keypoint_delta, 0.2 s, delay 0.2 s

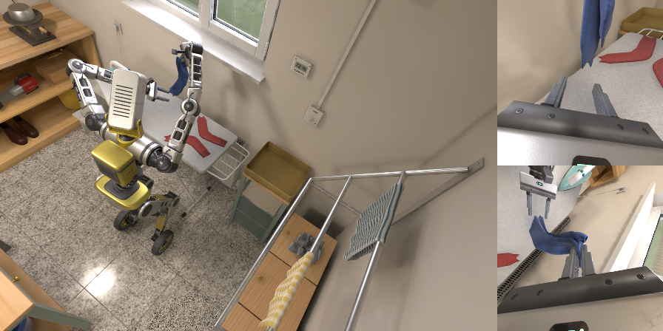R -209 904 1337, -40 70 58, -39 -71 58, 7. L -312 1197 1347, 87 44 23, 10 31 -95, 49. Base. Camera 2195, 14 80 58, 98 -18 0

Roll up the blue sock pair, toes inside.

R474506502501503497498497502 L500500500 B500500500
